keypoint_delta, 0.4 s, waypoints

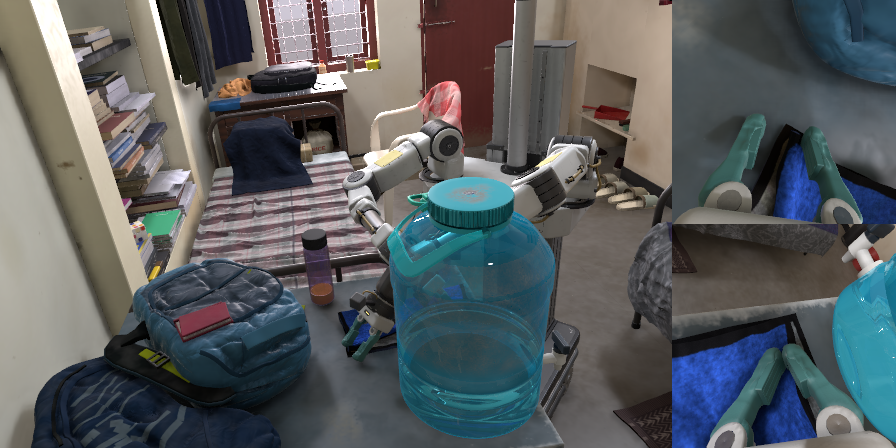R 193 695 889, 62 56 -55, -8 -66 -75, 0. L -36 696 810, -62 73 -30, -44 0 90, 33. Camera 717, -5 45 89, 99 11 0

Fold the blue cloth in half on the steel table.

R500501500500500500500500500 L496465507503500495499500504
